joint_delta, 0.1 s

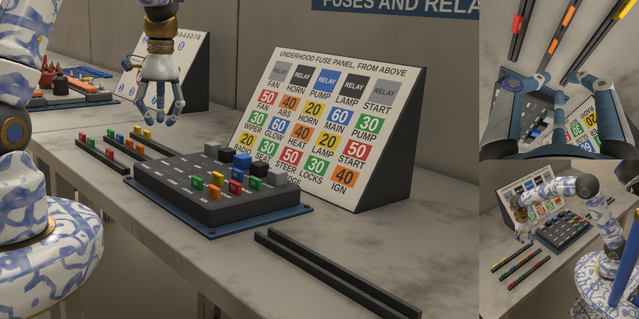R joints -22 22 7 96 -3 63 31, 462 218 982, -3 -1 -100, 100 0 -3, 31, tips 0 -24 147, 20 12 146, -20 12 146. Torso joints 496. Base. Camera -113 -846 1258, 58 76 -29, 80 -60 3

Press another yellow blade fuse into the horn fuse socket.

R455561507407489523551499i499500499m501500500
